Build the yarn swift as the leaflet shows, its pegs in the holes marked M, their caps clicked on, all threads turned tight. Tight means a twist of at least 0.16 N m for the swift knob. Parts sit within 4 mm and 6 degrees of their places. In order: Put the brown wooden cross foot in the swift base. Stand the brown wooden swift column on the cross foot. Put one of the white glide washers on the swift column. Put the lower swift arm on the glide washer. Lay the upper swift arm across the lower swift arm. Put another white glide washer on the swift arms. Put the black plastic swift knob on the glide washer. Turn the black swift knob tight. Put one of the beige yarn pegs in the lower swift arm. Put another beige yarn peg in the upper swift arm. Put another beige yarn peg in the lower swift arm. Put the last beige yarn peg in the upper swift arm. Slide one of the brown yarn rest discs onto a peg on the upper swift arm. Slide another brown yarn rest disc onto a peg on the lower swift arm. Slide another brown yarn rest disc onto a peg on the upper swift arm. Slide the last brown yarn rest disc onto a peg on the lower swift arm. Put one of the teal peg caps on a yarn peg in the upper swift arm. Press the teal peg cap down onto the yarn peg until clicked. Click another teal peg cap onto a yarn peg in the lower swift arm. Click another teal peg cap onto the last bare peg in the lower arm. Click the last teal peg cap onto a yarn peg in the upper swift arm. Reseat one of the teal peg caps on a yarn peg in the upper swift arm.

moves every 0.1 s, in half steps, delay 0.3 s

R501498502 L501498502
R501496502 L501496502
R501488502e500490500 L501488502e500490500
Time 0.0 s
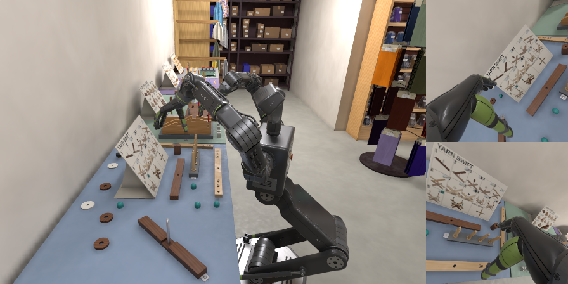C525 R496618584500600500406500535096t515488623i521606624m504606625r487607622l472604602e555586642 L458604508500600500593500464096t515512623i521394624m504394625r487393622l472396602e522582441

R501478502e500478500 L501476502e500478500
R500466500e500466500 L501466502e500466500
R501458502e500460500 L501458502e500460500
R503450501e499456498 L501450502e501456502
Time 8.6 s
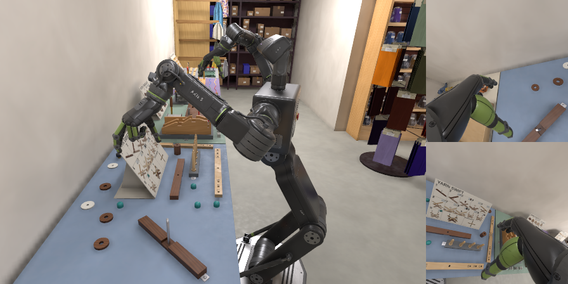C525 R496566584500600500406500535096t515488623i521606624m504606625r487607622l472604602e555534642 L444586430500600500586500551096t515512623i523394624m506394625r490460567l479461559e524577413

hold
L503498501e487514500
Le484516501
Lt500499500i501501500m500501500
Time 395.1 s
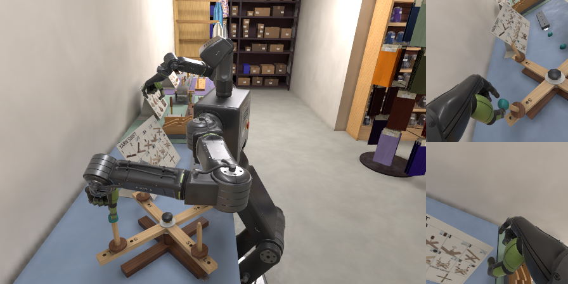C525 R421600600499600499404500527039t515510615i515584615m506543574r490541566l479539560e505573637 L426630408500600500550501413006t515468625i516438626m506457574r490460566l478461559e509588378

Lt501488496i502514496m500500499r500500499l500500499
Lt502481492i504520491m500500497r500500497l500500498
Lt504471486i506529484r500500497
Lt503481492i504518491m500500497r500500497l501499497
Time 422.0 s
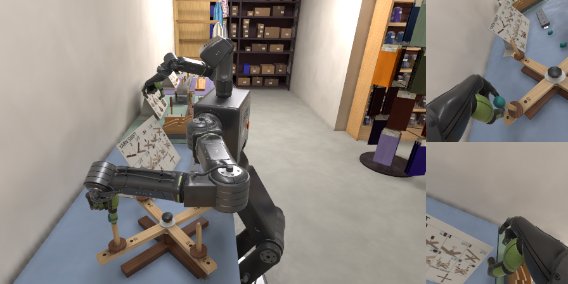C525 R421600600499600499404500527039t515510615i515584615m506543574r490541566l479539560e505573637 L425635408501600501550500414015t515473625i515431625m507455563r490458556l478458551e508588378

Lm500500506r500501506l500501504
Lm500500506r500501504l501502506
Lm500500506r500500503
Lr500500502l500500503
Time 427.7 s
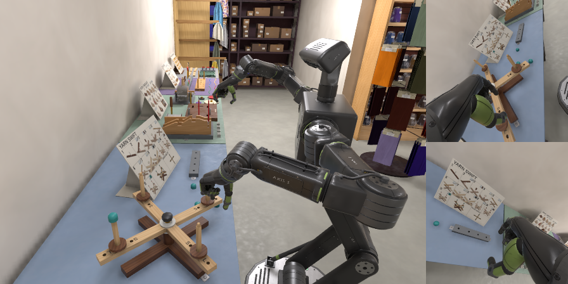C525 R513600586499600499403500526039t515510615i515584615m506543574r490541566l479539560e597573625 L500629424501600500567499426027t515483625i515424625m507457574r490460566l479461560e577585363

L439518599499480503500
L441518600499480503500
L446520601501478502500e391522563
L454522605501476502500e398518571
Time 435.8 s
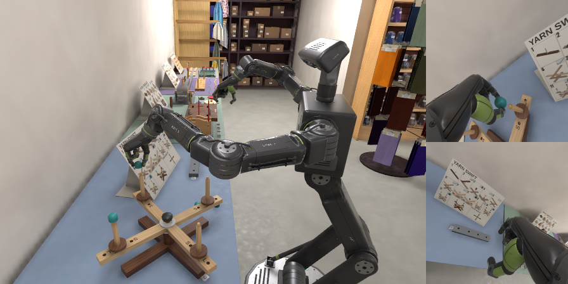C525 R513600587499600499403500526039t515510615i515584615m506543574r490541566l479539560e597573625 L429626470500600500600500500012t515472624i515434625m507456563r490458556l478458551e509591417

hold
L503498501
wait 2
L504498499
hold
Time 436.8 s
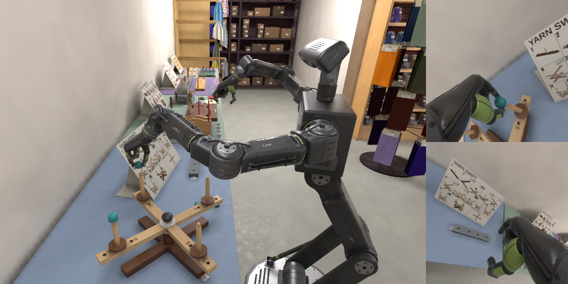C525 R513600587499600499403500526039t515510615i515584615m506543574r490541566l479539560e597573625 L430626470500600500600500500012t515472624i515434625m507456563r490458556l478458551e509591417

L504526501
L502522499
L502518499
L504516499e500502500
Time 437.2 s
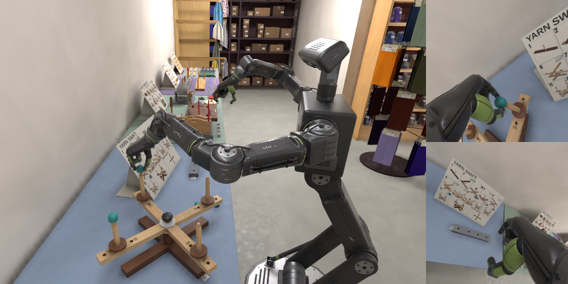C525 R513600587499600499403500526039t515510615i515584615m506543574r490541566l479539560e597573625 L431632471498600499600502500012t515472624i515434625m507456563r490458556l478458551e509594415

L504516499
hold
hold
L502500499
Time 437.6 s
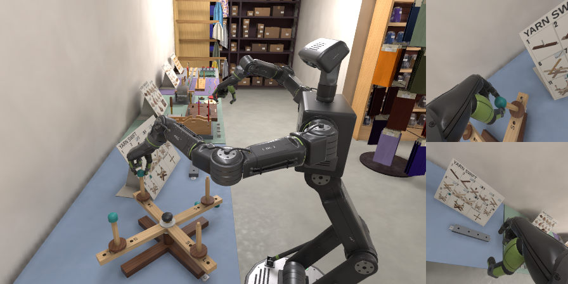C525 R513600587499600499403500526039t515510615i515584615m506543574r490541566l479539560e597573625 L431636471498600499600502500012t515472624i515434625m507456563r490458556l478458551e509595415

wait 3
Lt501494499i501506499
L501498497t500499500i500501500
Lt500502500i500498500
Lt500503500i500497500
hold
Lm500500501
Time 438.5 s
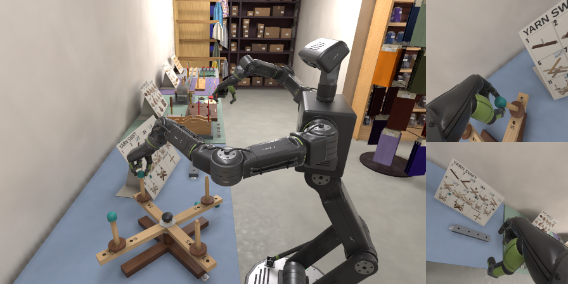C525 R513600587499600499403500526039t515510615i515584615m506543574r490541566l479539560e597573625 L431637471498600499600502500013t515473625i515433626m507456563r490458556l478458551e509595415

Lm500501505r500502503l500501501
Lm500501506r500502506l501503503
L504494499m499500506r500501505l500501504
L502492499m499500506r500500503l500501503
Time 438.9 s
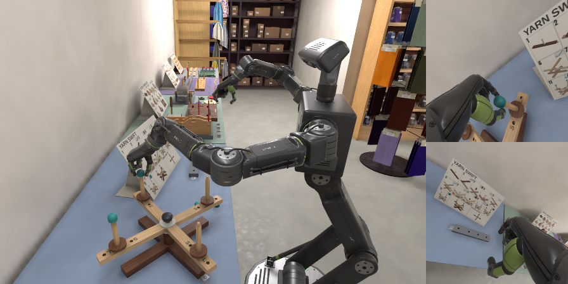C525 R513600587499600499403500526039t515510615i515584615m506543574r490541566l479539560e597573625 L431637471498600499600502500017t515475624i515431626m507456563r490458556l478458551e509595415

L502486499m500500502r500500502l500500502
L502480499m500500502r500500502l501502503
L504474499m500500502r500500502l501502503
L502472499r500500502l501501503
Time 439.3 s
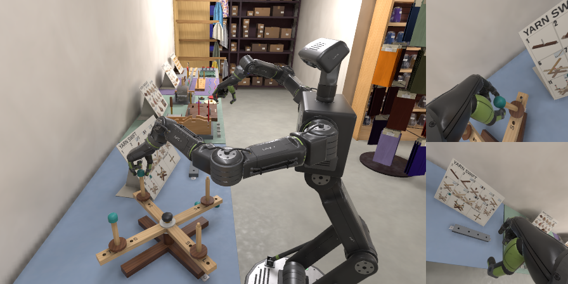C525 R513600587499600499403500526039t515510615i515584615m506543574r490541566l479539560e597573625 L431636471498600499600502500017t515475624i515430626m506457571r490459562l478460555e509595415

L501478497m500500502r500500502
Lr500500502
L504496499l500499501
hold
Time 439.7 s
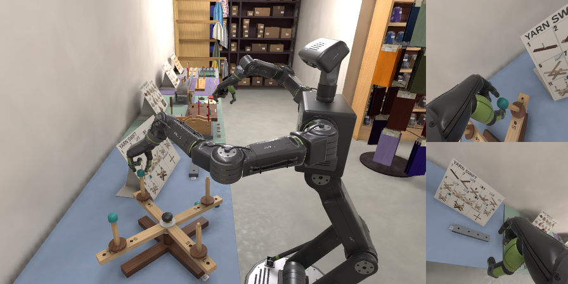C525 R513600587499600499403500526039t515510615i515584615m506543574r490541566l479539560e597573625 L431631471498600499600502500017t515475624i515430626m506457573r490460564l479462558e509593415

hold
L501498497t500490500i500506500
hold
L502498499t500495500i500507500
Lt500496500i500507500
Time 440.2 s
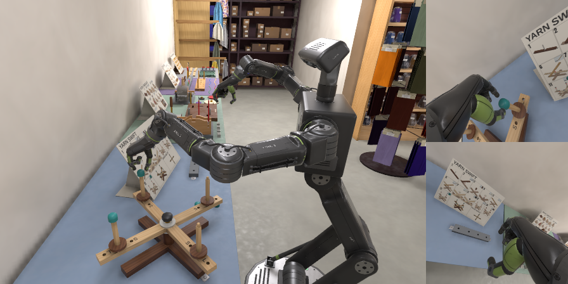C525 R513600587499600499403500526039t515510615i515584615m506543574r490541566l479539560e597573625 L431631471498600499600502500016t515475624i515431626m506457574r490460566l479461559e509593415

Lt500492497i501511497m500500499r500500499
Lt500498500i500504500m500500501r500500501
hold
L502496499m500500501r500500501
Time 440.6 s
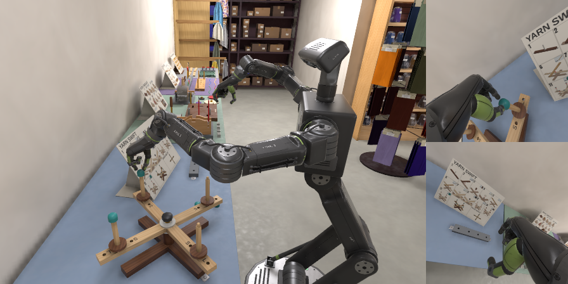C525 R513600587499600499403500526039t515510615i515584615m506543574r490541566l479539560e597573625 L431631471498600499600502500003t515466625i516439626m506457574r490460566l479461559e509593415

L500496500i500499500
hold
L502500499
L502506499
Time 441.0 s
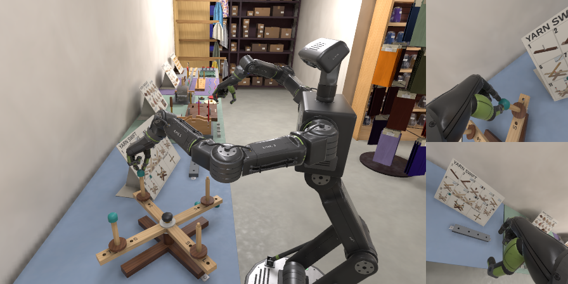C525 R513600587499600499403500526039t515510615i515584615m506543574r490541566l479539560e597573625 L431630471498600499600502500001t515465625i516442626m506457575r490460567l479461559e509593416

L502512499
L501516502
L499518503
L499516503
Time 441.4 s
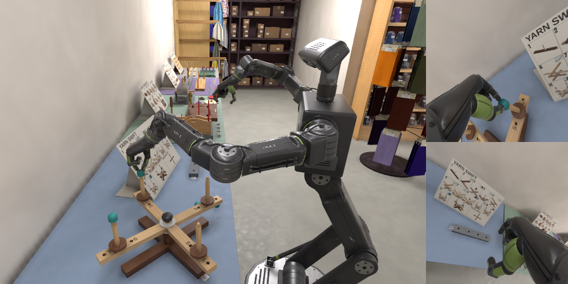C525 R513600587499600499403500526039t515510615i515584615m506543574r490541566l479539560e597573625 L430632471498600499600502500001t515465625i516442626m506457575r490460567l479461559e509593416

L500516500
L501518497
L502520495
L502520495i500501499
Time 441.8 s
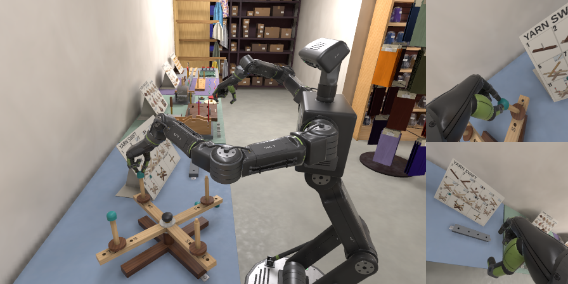C525 R513600587499600499403500526039t515510615i515584615m506543574r490541566l479539560e597573625 L430634472497600500600503500000t515464624i516441626m506457575r490460567l479461559e509595417

hold
hold
Li500502500
Lt500497499i500503499m500500499r500500499
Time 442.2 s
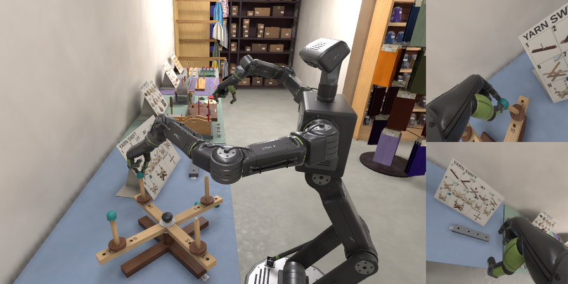C525 R513600587499600499403500526039t515510615i515584615m506543574r490541566l479539560e597573625 L430635473497600500600503500000t515464624i516441625m506457575r490460567l479461559e509595417

Lt500494498i501507498m500500497r500500497l500500498
L504520492
L504524492m500500497r500500497l500500497
L504526492m500500497r500500497
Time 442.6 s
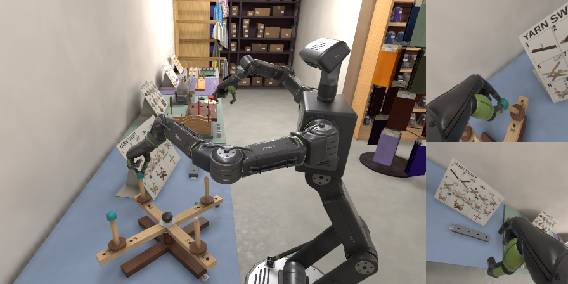C525 R513600587499600499403500526039t515510615i515584615m506543574r490541566l479539560e597573625 L430635473497600500600503500000t515463624i516440625m506457574r490460565l479461559e509595417

L502528493r500499498l500499498
L502530493
L504530492
hold
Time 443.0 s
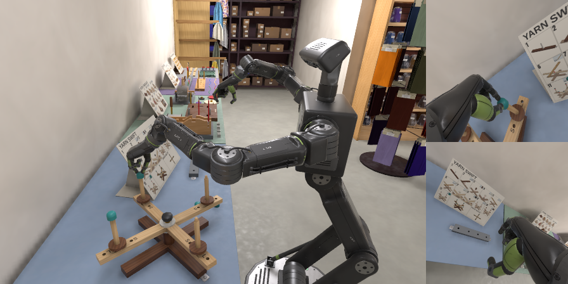C525 R514600587499600499403500526039t515510615i515584615m506543574r490541566l479539560e597573625 L430635473496600500600504500000t515463623i516440625m507456570r490460562l478460556e509596417

hold
L504516492
L504502492
L505492490
L507482489
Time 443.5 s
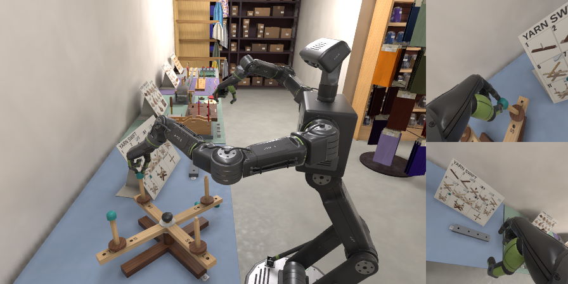C525 R513600587499600499403500526039t515510615i515584615m506543574r490541566l479539560e597573625 L430635473497600500600503500000t515463623i516440625m507456570r490459562l478460555e509596417

L508474491e502482493
L506474494t501495499i501504499
L505482496i500501500
Li500502500m500500499
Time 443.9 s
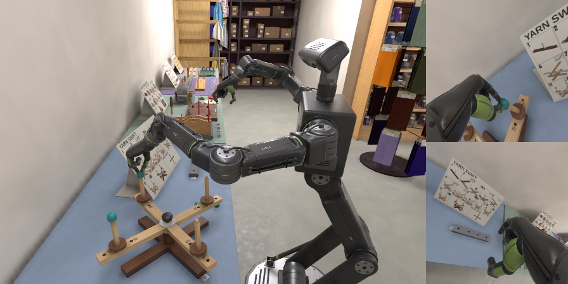C525 R513601587499600499403500526039t515510615i515584615m506543574r490541566l479539560e597573625 L430632471498600499600502500000t515460623i516446624m507457570r490459562l478460555e509593416

Lt499506502i499496502m500500502r500500502l500500503
L502498499
Ll500500502
Li500499500m500500502r500500502l500500501
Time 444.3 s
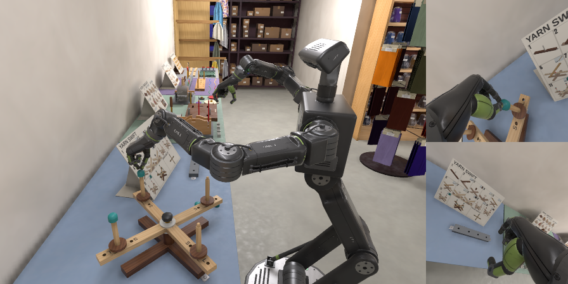C525 R513600587499600499403500526039t515510615i515584615m506543574r490541566l479539560e597573625 L431630471498600499600502500000t515460623i516445625m507457569r490459562l478460556e509592416

Lt500501500i500499500m500500502
L506478500t500513500i499487500m500500502
L511454501t500518500i499482500m500500502r500501501l501501501
L540462512
L581496525r500501501
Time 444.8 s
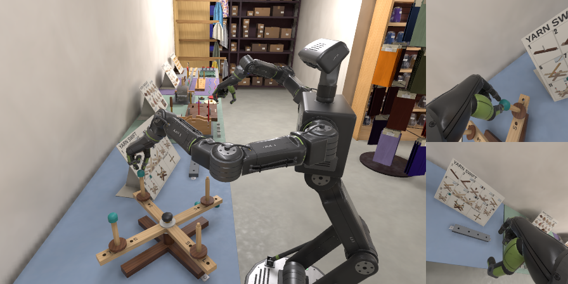C525 R513600587499600499403500526039t515510615i515584615m506543574r490541566l479539560e597573625 L431630471498600499600502500001t515465624i516441626m507457573r490459565l478460558e509592416

L607524533
L614534535e509512478
L614538537501500497500
L614538537
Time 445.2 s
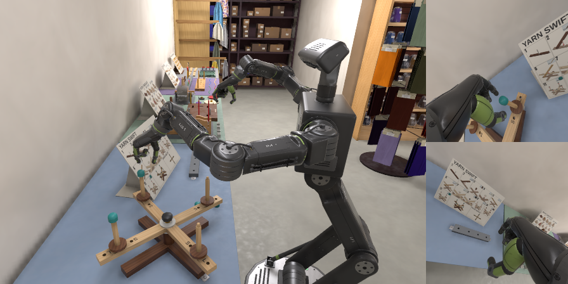C525 R513600587499600499403500526039t515510615i515584615m506543574r490541566l479539560e597573625 L442625475497600499600503500027t514482625i515424626m507457574r490460566l479461559e511592411

L615536539
L612536538
L612538538499500496500
L614538537
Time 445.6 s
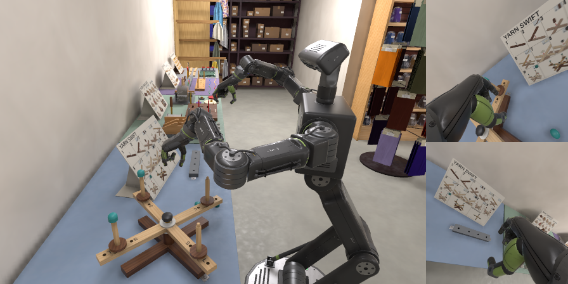C525 R513600587499600499403500526039t515510615i515584615m506543574r490541566l479539560e597574625 L466633484498600500600502500027t514483624i515424626m507457574r490460566l479461559e512595409

L608548537e488528544
L598562534501500497500
L574582525
L547604513
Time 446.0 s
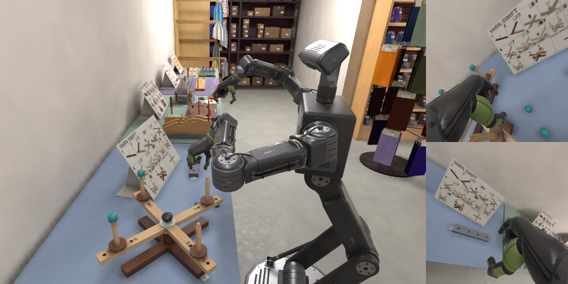C525 R513600587499600499403500526039t515510615i515584615m506543574r490541566l479539560e597573625 L490642492499600500600501500027t514483624i515424626m507457574r490460566l479461559e509601417

L525604504e512554511
L511594501e511540502
L502574499
L501554497
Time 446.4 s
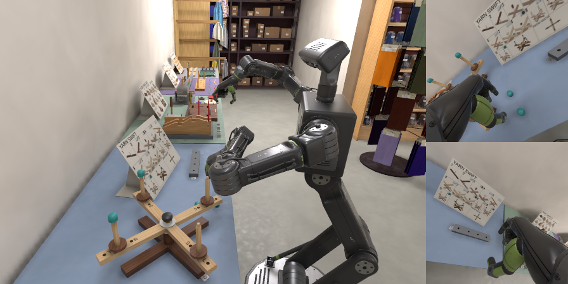C525 R513601587499600499403500526039t515510615i515584615m506543574r490541566l479539560e597573625 L504661497500600500600500500027t514483624i515424626m507457574r490460566l479461559e511613423

L501532497
hold
hold
hold
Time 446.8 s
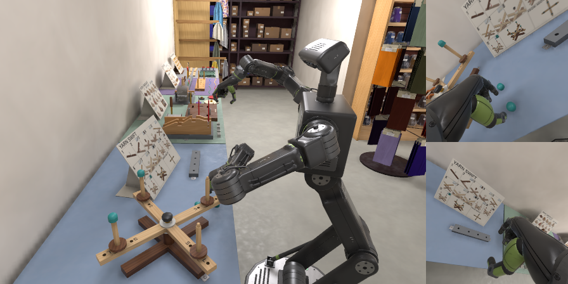C525 R513600587499600499403500526039t515510615i515584615m506543574r490541566l479539560e597573625 L505676497500600500600500500027t514483624i515424626m507457574r490460566l479461559e513619423

L501498497
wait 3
L499518498
L497538499
L499548498
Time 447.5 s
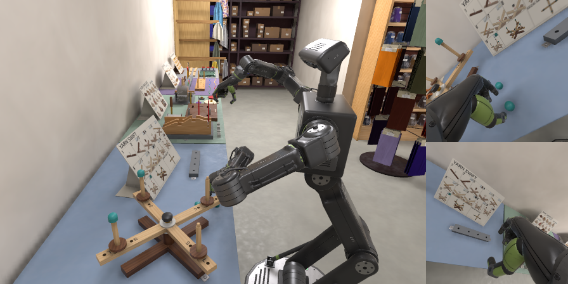C525 R513600587499600499403500526039t515510615i515584615m506543574r490541566l479539560e597573625 L505677497500600500600500500027t514483624i515424626m507457574r490460566l479461559e513619423

L499546498
L501536497e505512502
L501526497
L502512499
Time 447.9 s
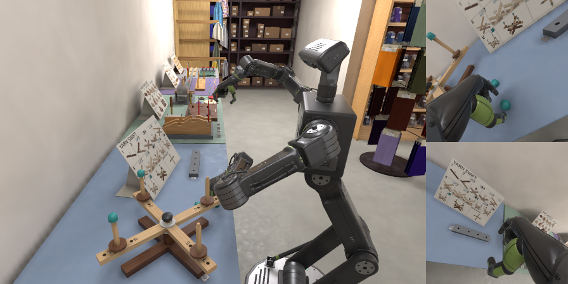C525 R513600587499600499403500526039t515510615i515584615m506543574r490541566l479539560e597573625 L504686497500600500600500500027t514483624i515424626m507457574r490460566l479461559e515624423

hold
hold
hold
Lt500494500i500506500
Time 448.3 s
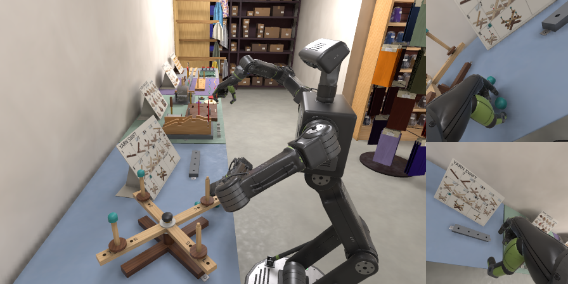C525 R513600587499600499403500526039t515510615i515584615m506543574r490541566l479539560e597573625 L504690497500600500600500500027t514483624i515424626m507457574r490460566l479461559e515625423

hold
Lt500494500i500507500
Lt500495500i500507500
Lt500496500i500507500
Lt500495500i500507500
Lt500499500i500503500
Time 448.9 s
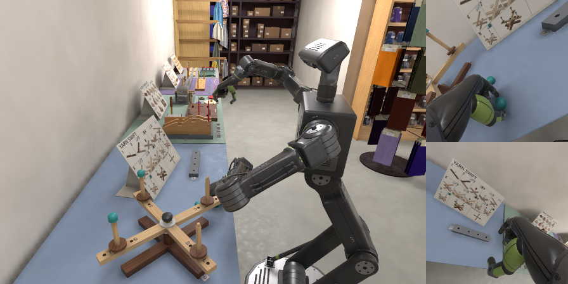C525 R513600587499600499403500526039t515510615i515584615m506543574r490541566l479539560e597573625 L504690497500600500600500500018t515477625i515430626m507457574r490460566l479461559e515625423

Lt501495499i501506498m500500499
Lt501491498i502510497m500500497r500500498l500500498
Lt501487497i502512496r500500497
Lm500500497l501500497
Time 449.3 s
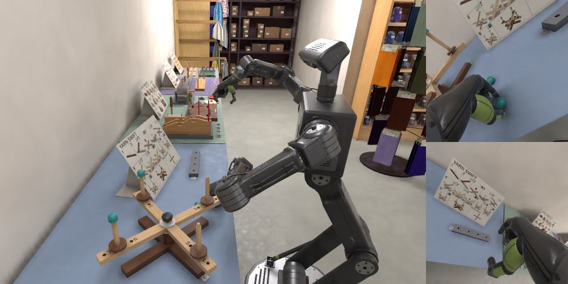C525 R513600587499600499403500526039t515510615i515584615m506543574r490541566l479539560e597573625 L504690497500600500600500500014t514475625i515435626m507457574r490460566l479461559e515625423

Lt501487497i502512497m500500497r500500497
Lm500500497r500500497l501499498
Lm500500497l500500498
Lm500500497r500500497l500500498
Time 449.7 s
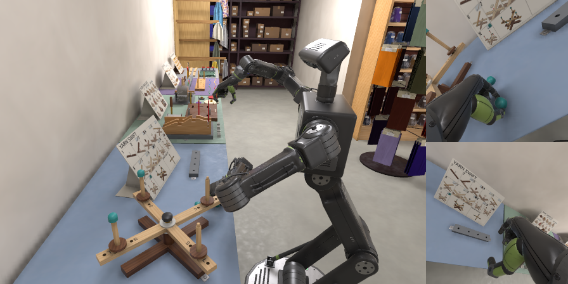C525 R513600587499600499403500526039t515510615i515584615m506543574r490541566l479539560e597573625 L504690497500600500600500500012t515474625i515437625m507456571r491460563l479461557e515625423

Le493488504
Lm500500497r500500497l500499498e481468513
Le473452520
Lm500500497r499499498l500499498e472446524
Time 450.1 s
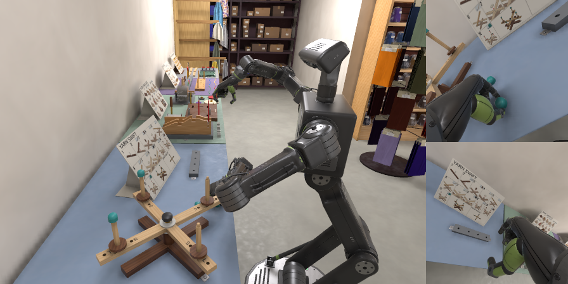C525 R513600587499600499403500526039t515510615i515584615m506543574r490541566l479539560e597573625 L504690497500600500600500500012t515474625i516436626m507456567r491460560l479460554e515624424

L501498497e476446527
Le478446533
Lt502487497m500499499r500498499l500499499
L501498497e494484508
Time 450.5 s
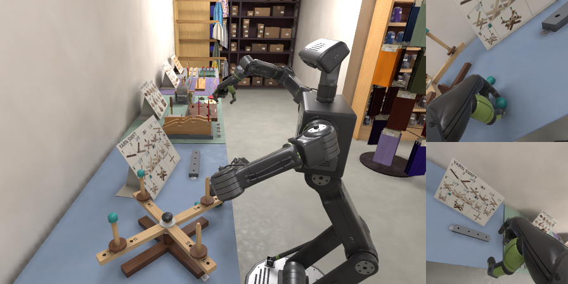C525 R513600587499600499403500526039t515510615i515584615m506543574r490541566l479539560e597573625 L504690497500600500600500500012t515474625i516436626m507456564r490460557l479459552e509613429

hold
hold
hold
L501472497
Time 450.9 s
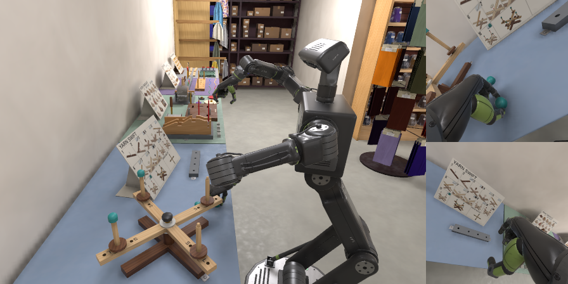C525 R513600587499600499403500526039t515510615i515584615m506543574r490541566l479539560e597573625 L504690497500600500600500500013t515473625i516436626m507455563r490458556l478458551e507608432

L501442497
L501412497e492448488
L501394497e492434488
L501384497e495430487
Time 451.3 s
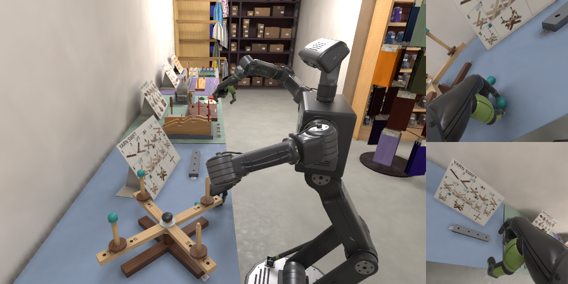C525 R513601587499600499403500526039t515510615i515584615m506543574r490541566l479539560e597573625 L504686497500600500600500500013t515473625i516436626m507455563r490458556l478458551e507605430

L501382497497500499500e497430486
L501382496e502432482
L497382491e507430478
L490386476e515430459
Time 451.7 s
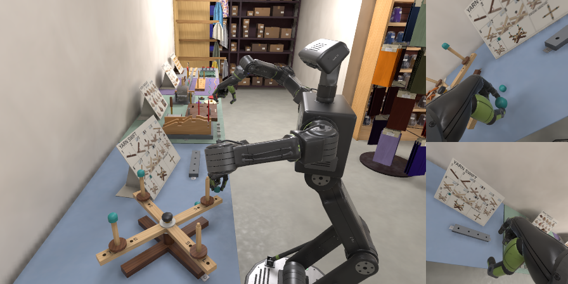C525 R513600587499600499403500526039t515510615i515584615m506543574r490541566l479539560e597573625 L504664497500600500600500500013t515473625i516436626m507455563r490458556l478458551e506591427

L481392462
L467414441
L454430423
L447454408
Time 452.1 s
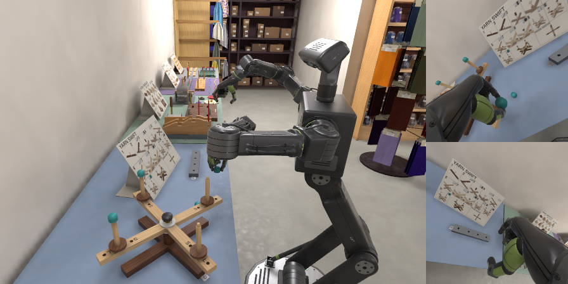C525 R513601587499600499403500526039t515510615i515584615m506543574r490541566l479539560e597573625 L502639494500600500600500500013t515473625i516436626m507455563r490458556l478458551e509576419

L445472401e559510400
L446486398e564514404
L449494395e568518415
L459496392
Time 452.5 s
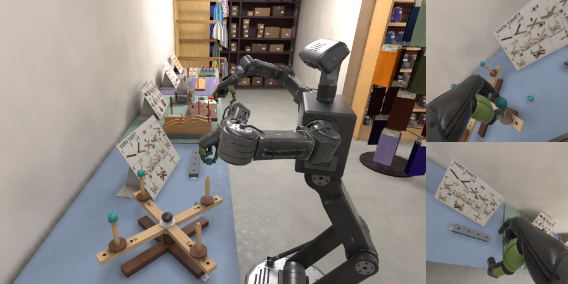C525 R513600587499600499403500526039t515510615i515584615m506543574r490541566l479539560e597573625 L492626477500600500600500500013t515473625i516436626m507455563r490458556l478458551e520575397

L470494388
L484496385
L496496383
L509494385
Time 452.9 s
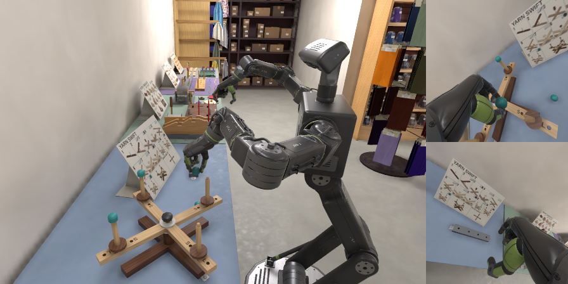C525 R513600587499600499403500526039t515510615i515584615m506543574r490541566l479539560e597573625 L482625454500600500600500500013t515473625i516436626m507455563r490458556l478458551e536580380

L518494386
L525494388
L526494392
L524496403
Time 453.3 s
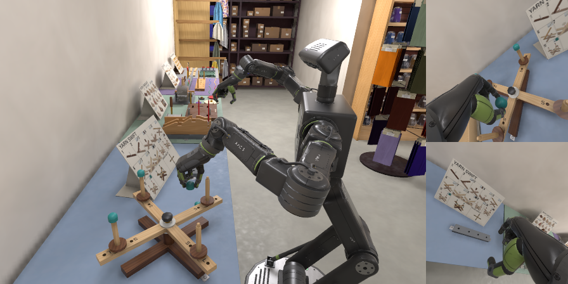C525 R513600586499600499403500526039t515510615i515584615m506543574r490541566l479539560e597573625 L481624429500600500600500500013t515473625i516436626m507455563r490458556l478458551e556587368

L521500421499500498500e560524490
L514510449e539522495
L507522477
L504516492
